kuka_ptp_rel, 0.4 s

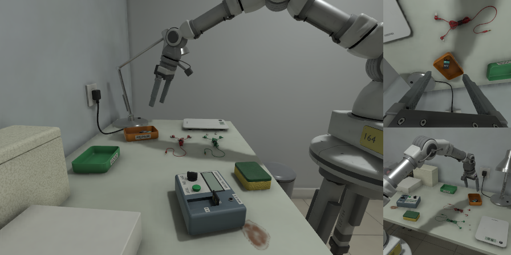R joints 24 52 5 64 -4 44 -1, 678 -256 884, 32 -11 -94, 31 95 0, 80. Torso joints 226. Camera 559 552 1019, -2 -96 -28, -100 2 2

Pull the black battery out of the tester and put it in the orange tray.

END
